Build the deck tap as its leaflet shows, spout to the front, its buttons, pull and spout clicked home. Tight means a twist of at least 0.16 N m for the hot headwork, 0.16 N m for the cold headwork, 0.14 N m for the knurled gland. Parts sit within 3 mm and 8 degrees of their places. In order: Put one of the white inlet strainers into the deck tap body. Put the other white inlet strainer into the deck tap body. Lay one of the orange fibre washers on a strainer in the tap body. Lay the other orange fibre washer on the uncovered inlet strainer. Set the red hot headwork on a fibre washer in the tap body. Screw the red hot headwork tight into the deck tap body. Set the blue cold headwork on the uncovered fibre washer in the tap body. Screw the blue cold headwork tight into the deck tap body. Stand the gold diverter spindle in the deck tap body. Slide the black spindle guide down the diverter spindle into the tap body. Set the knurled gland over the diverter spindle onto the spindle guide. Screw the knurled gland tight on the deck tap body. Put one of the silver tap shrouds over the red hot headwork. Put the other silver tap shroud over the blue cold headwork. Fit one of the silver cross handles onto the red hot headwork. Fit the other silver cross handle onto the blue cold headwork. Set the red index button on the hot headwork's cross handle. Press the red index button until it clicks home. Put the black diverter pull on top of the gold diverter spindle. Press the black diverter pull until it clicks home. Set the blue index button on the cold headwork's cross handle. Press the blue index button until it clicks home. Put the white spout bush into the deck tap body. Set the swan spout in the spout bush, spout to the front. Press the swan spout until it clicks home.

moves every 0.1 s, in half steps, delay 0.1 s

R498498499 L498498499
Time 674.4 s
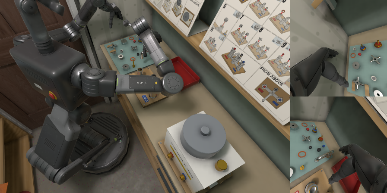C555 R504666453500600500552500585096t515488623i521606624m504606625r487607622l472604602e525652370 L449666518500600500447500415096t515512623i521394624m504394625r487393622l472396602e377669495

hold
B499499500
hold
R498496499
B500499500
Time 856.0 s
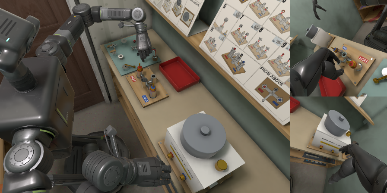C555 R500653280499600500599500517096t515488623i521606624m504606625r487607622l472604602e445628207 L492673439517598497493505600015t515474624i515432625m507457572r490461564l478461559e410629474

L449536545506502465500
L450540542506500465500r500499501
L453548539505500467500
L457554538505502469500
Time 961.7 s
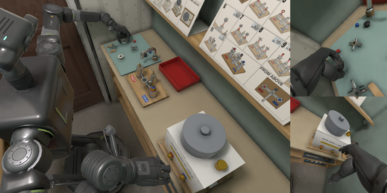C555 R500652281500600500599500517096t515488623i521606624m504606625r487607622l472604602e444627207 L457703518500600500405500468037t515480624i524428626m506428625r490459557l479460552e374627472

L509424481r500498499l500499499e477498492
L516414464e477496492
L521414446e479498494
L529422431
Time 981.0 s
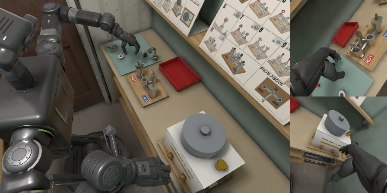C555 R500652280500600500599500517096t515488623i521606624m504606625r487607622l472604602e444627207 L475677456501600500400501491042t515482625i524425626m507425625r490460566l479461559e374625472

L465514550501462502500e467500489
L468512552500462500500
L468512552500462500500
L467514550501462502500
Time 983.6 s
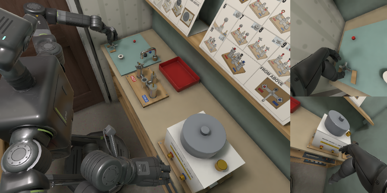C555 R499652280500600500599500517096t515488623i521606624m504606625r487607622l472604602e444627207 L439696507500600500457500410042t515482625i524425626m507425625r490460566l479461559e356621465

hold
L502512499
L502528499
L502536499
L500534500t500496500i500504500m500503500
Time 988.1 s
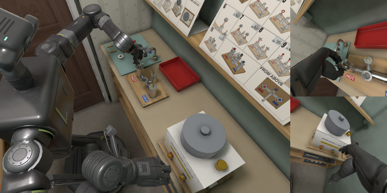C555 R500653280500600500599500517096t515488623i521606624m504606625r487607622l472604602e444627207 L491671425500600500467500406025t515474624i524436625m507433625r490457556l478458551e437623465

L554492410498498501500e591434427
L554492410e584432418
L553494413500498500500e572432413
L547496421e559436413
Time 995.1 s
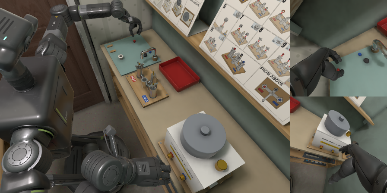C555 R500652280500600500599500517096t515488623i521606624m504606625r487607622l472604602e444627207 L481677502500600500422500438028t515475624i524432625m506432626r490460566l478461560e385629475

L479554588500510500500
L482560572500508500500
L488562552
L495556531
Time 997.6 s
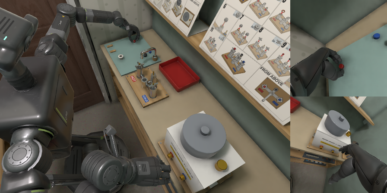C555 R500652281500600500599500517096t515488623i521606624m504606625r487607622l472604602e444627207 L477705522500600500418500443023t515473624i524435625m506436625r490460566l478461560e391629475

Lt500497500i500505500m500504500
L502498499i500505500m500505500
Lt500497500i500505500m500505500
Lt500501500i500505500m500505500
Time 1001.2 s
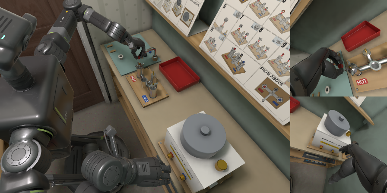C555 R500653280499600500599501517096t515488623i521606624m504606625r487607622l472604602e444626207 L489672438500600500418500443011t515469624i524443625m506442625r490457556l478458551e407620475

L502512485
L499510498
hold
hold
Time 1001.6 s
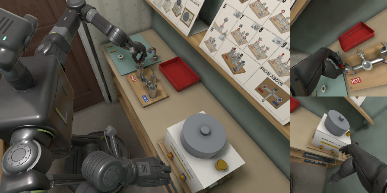C555 R500653280500600500599500517096t515488623i521606624m504606625r487607622l472604602e444626207 L490673433500600500418500443011t515469624i524443625m506442625r490457556l478458551e411619474

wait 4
L501500502
hold
hold
hold
L498504501
L498510501
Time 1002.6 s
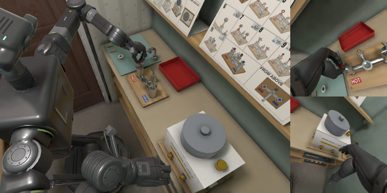C555 R500653280500600500599500517096t515488623i521606624m504606625r487607622l472604602e444626207 L490674433500600500418500443011t515469624i524443625m506442625r490457556l478458551e411619474

L500512500
L500508500
L500506500
L500506500
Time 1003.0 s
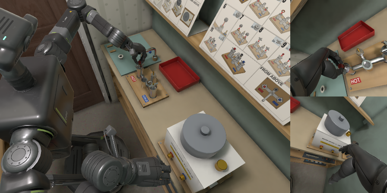C555 R500653280500600500599500517096t515488623i521606624m504606625r487607622l472604602e444626207 L490676433500600500418500443011t515468624i524443625m506442625r490457556l478458551e411620474

hold
hold
Lt502489497m500506497
hold
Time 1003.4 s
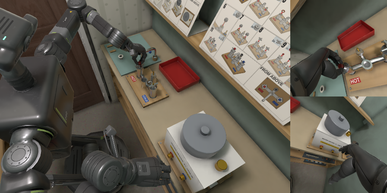C555 R500653280500600500599500517096t515488623i521606624m504606625r487607622l472604602e444626207 L489677433500600500418500443011t515469624i524443625m506442625r490457556l478458551e411620474

hold
L500502500
L500506500t501492498i499504499m500504498
Lt500497500i500501500m500501500
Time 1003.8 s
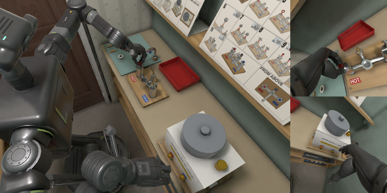C555 R500653280500600500599500517096t515488623i521606624m504606625r487607622l472604602e444626207 L489677433500600500418500443011t516469624i524443625m506443625r490457556l478458551e411620474

L501502502500502500500t500501500i500499500m500499500
Lt500501500m500499500
Lt500502500i500498500m500498500
Lt500502500i500498500m500497500
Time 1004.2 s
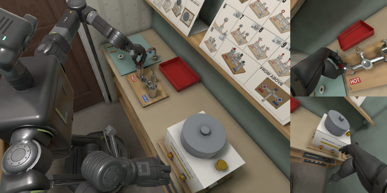C555 R500653280500600500599500517096t515488623i521606624m504606625r487607622l472604602e444626207 L490678433500600500417500444015t516471624i524441625m506441625r490457556l478458551e411621474

L500498500t500504500i500496500m500495500
Lt500503500i500495500m500495500r500501501l500501501
Lt499500500i500495500m500496500r500500503
Lr500501505l501502505
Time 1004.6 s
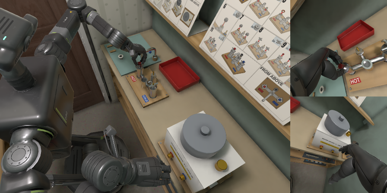C555 R500653280500600500599500517096t515488623i521606624m504606625r487607622l472604602e444626207 L490677433500600500417500444023t516474624i524436625m506436625r490457556l478459551e411621474

Li499499500r500503505l501501504
Lm500499500r500502505
Lr500501504l501501503
Lr500500502
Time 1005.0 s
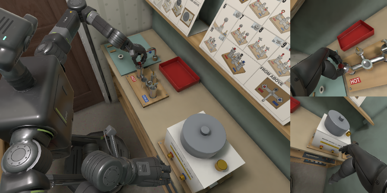C555 R500653280500600500599500517096t515488623i521606624m504606625r487607622l472604602e444626207 L490677433500600500417500444023t515473624i524434625m506434625r490460563l479460556e411621474

L500494500r500500502l500501502
L499486498r500500502l500500502
L499480498t500495500i500505500m500505500
L499480498
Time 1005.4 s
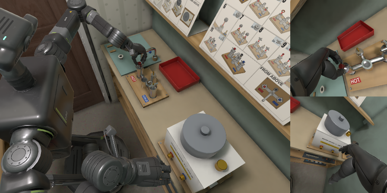C555 R500653280500600500599500517096t515488623i521606624m504606625r487607622l472604602e444626207 L489676433500600500417500444023t515472624i523435625m506434625r490460566l479461559e411620474

L499484498t500495500i500505500m500505500
Lt500495500i500505500m500505500
Lt500496500i500505500m500505500
Lt500495500i500506500m500505500
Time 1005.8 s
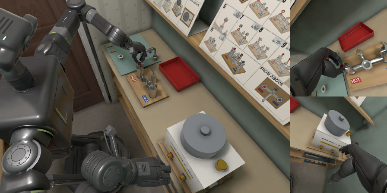C555 R500653280500600500599500517096t515488623i521606624m504606625r487607622l472604602e444626207 L489673433500600500417500444009t515466624i524442626m506441625r490460566l479461559e411620474

Lt500495500i500506500m500505500
Lt500495500i500506500m500505500
Lt500495500m500505500
Lt500496499i499503499m500502499
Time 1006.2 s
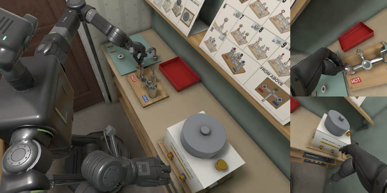C555 R500653280500600500599500517096t515488623i521606624m504606625r487607622l472604602e444626207 L489673433500600500417500444000t515460625i524449626m506448626r490460566l479461559e411620474

L500502500t501492497i499504498m500504498r500500498l500499499
L500504500t500494498r500500497l501500497
L500508500t500496499i500502499m500503499r500500497l501500497
L500512500r500500497l500500498
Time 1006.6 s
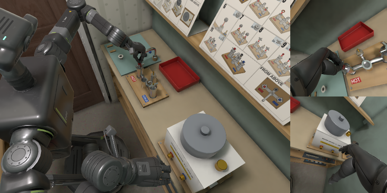C555 R500653280500600500599500517096t515488623i521606624m504606625r487607622l472604602e444626207 L489674433500600500417500444000t515458624i524450625m506449625r490460564l479461557e411620474

L498514501l500499498
L498516501t501494498i499504499r500499498
L500518500t501492497i499505498m500502499
L501518502r500499499
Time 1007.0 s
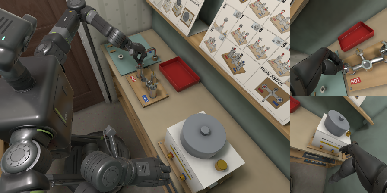C555 R499652280500600500599500517096t515488623i521606624m504606625r487607622l472604602e444626207 L489675433501600500417501444000t515459624i524450625m506450624r490459561l479460555e411620474

L501520502i499504499
Lr500500499
hold
L499518502
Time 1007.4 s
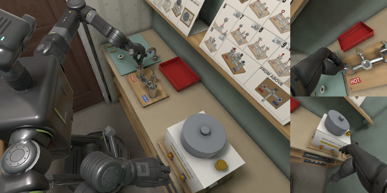C555 R499653280500600500599500517096t515488623i521606624m504606625r487607622l472604602e444626207 L489675433501600500417501444000t515459624i524452625m506451624r490459560l479460555e411621474

hold
L499516502
L499500502
L500484508l500499499
L506472534t501499499i500495501m500496501r500500501l500500501
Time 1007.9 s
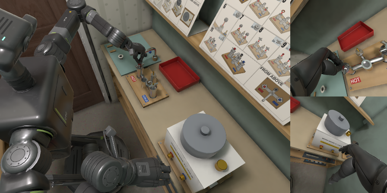C555 R500653280500600500599500517096t515488623i521606624m504606625r487607622l472604602e444626207 L489675433500600500417500444000t515458624i524451625m507450624r490459560l479460555e411621474

L511466565t500511501i501487502m500487501r500501503l500501502
L514480588t500519501i501479501m500480501r500502504l500502503
L516496600t500518500i500481500m500483500l501501503
L517510604i499487499r500500502l500500502
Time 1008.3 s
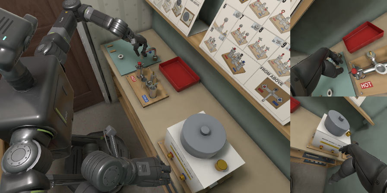C555 R500652280500600500599500517096t515488623i521606624m504606625r487607622l472604602e444626207 L492670447500600500417500444021t515471625i525437628m507434626r490461564l479461557e404622475

L519520603i499494499l500500502
L517532599502498499500r500499501
L516542595i500499499r500499501
L515556583
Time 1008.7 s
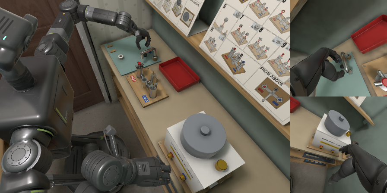C555 R500652280500600500599500517096t515488623i521606624m504606625r487607622l472604602e444626207 L495677470500600500417500444035t515478624i523428626m507428625r490460565l479461559e398625476

L513566569e502502501
Re503506503 L508568548
L505562530
L502554512
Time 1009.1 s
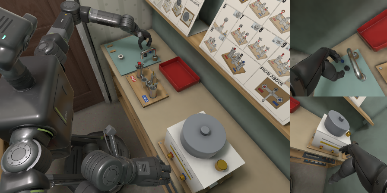C555 R500653280499600500599500517096t515488623i521606624m504606625r487607622l472604602e444627207 L497690481500600500417500444036t515479624i524428626m507428625r491459566l479461559e399627475

L503536503e511498501
L502518499
hold
hold
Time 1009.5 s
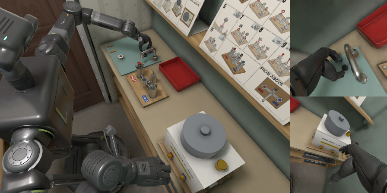C555 R500652280500600500599500517096t515488623i521606624m504606625r487607622l472604602e444627207 L497695482500600500417500444036t515479624i524428626m507428625r491459566l479461559e401626475

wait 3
L499498498
hold
L499498498
hold
hold
L499514498
L499528498
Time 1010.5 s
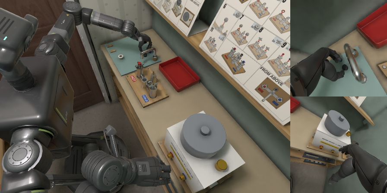C555 R500652280500600500599500517096t515488623i521606624m504606625r487607622l472604602e444627207 L497695482500600500418500443036t515479624i524428626m507428625r491459566l479461559e400626475

L500536500
L500534500t500498500i500503500m500502500
L500526500t500496500i500505500m500504500
L500518500i500505500m500504500
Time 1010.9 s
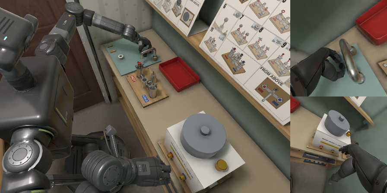C555 R500652280500600500599500517096t515488623i521606624m504606625r487607622l472604602e444627207 L497702482500600500418500443033t515478624i524430626m507429625r491459566l479461559e402627475

Lt500497501i500506500m500504501
L499502498t500497501i500505500m500504501
Lt500496500i500506500m500505500
Lt500494500i500506500m500506500
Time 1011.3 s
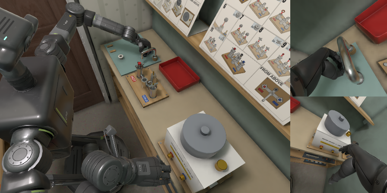C555 R500652280500600500599500517096t515488623i521606624m504606625r487607622l472604602e444627207 L497704482500600500417500443023t515474625i524436626m507435626r491459566l479461559e403628475

Lt500499500i500501500m500506500
Lt500495499i500502499m499502499
Lt501490497i499504498m499503497r500500498l500499498
Lt501489497r500500497l501500497
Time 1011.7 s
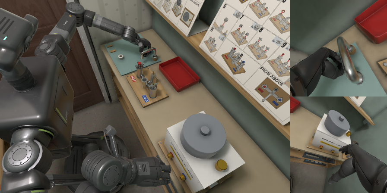C555 R500652280500600500599500517096t515488623i521606624m504606625r487607622l472604602e444627207 L497704482500600500417500444021t515473625i524438626m506437626r491459566l479461559e403628475

Ll501499497
Lt501492498m500504499r499500497l501499497
Li499505499r499500497
Lt500491498r500500497l500500498
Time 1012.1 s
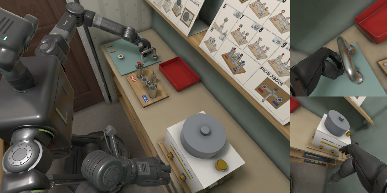C555 R500652280500600500599500517096t515488623i521606624m504606625r487607622l472604602e444627207 L497704482500600500417500444019t515472624i524438625m506437625r490459562l479460555e403628475

Lr500499497l500500498
L500496500m500505498l500500498
L500490500r500499497l500499498
L502478499i499505498l500499498
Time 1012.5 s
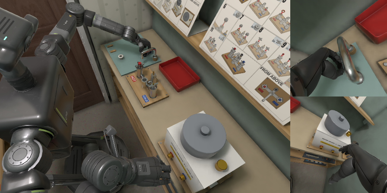C555 R500652280500600500599500517096t515488623i521606624m504606625r487607622l472604602e444627207 L497704482500600500417500444019t514472624i524438626m506437625r490459558l479460553e403628475

L501464498t502490497r500499498
L500442494l500499499
L502418487r499499499
L503404476i499506498
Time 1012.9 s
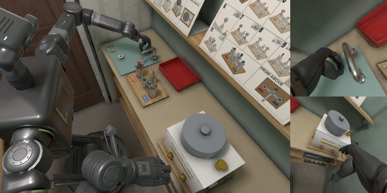C555 R500653280500600500599500517096t515488623i521606624m504606625r487607622l472604602e444627207 L497695481500600500418501443019t515472624i524438625m506437625r490458556l478458551e401627475

L507400460t501489497
L510406443e513478500
L514414429m500505498e527474498
L517424418e536472493
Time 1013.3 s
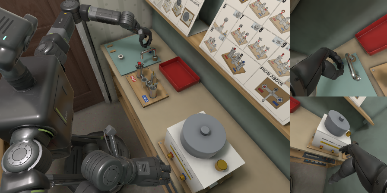C555 R500652280500600500599500517096t515488623i521606624m504606625r487607622l472604602e444627207 L499676472501600500418501443019t515472624i524438625m506437625r489457556l478458551e400624475

L518438407e545470491
L520452400
L519466396
L520478394
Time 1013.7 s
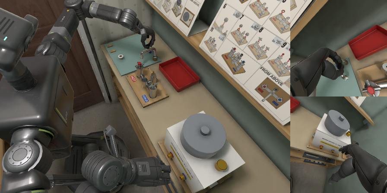C555 R500653280500600500599500517096t515488623i521606624m504606625r487607622l472604602e444627207 L503663450500600501418501443019t515472624i524438625m506437625r489457556l478458551e412617473

L520492392
L520506392e579476470
L519520396e579480466
L517536411e571486466
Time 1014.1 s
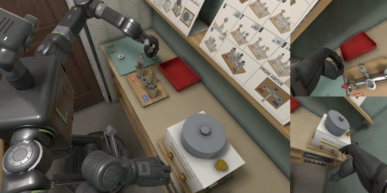C555 R500653280500600500599500517096t515488623i521606624m504606625r487607622l472604602e444627207 L507664431500600501418501443019t515472624i524438625m506437625r489457556l478458551e424613469

L512548436498500501500
L505550463
L502540485
L499526496
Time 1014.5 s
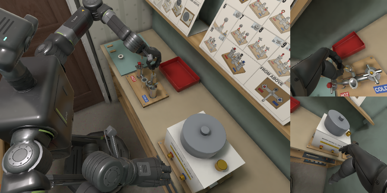C555 R500653280499600500599501517096t515488623i521606624m504606625r487607622l472604602e444627207 L509674419500600500418500443019t515472624i524438625m506437625r489457556l478458551e436613464

hold
hold
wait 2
L499498502
hold
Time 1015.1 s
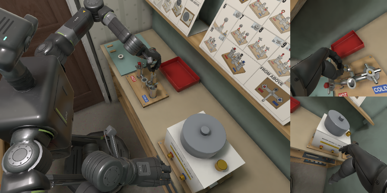C555 R500653280500600500599500517096t515488623i521606624m504606625r487607622l472604602e444627207 L509675419500600500418500443019t515472624i524438625m506437625r489457556l478458551e436614464

L499498502
L499498502
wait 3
L502500499
L504502499
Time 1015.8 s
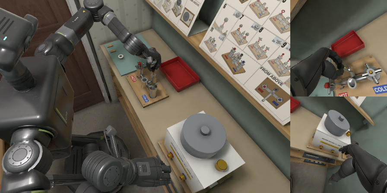C555 R500653280500600500599500517096t515488623i521606624m504606625r487607622l472604602e444627207 L509675419500600500418500443019t515472624i524438625m506437625r489457556l478458551e436614464

L504506499t500489498
L502508501
L501508502
L498508501
